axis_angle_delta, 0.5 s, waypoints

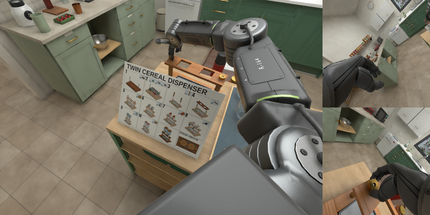R 671 -463 182, 0 0 -100, 79 -62 0, 20, tips 10 22 104, 26 54 105, 10 55 105, -9 36 47, -18 35 42. L 572 329 455, 36 -11 -93, -79 50 -36, 16, tips 13 -25 105, 20 -53 105, 5 -54 106, -8 -34 55, -18 -33 50. Base. Head -33 52. Camera 117 -41 636, 52 -33 -79, -54 -84 0

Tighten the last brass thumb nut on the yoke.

right position: 0.1 0.3 0.1; rotation: 0.00 0.00 -1.00 22.3; gripper: 0.4; thumb: 1.0 4.2 -2.4; index: -0.9 -2.3 -1.0; middle: -0.5 -1.8 -0.9; ring: 0.0 0.0 0.0; little: 0.1 -0.1 0.1
left position: 0.0 0.1 0.0; rotation: -0.86 0.50 -0.09 0.1; gripper: 1.7; thumb: 0.0 0.0 0.0; index: 0.0 0.0 0.0; middle: 0.0 0.0 0.0; ring: 0.0 0.0 0.0; little: 0.0 0.0 0.0
base: 0.0 0.0 0.0
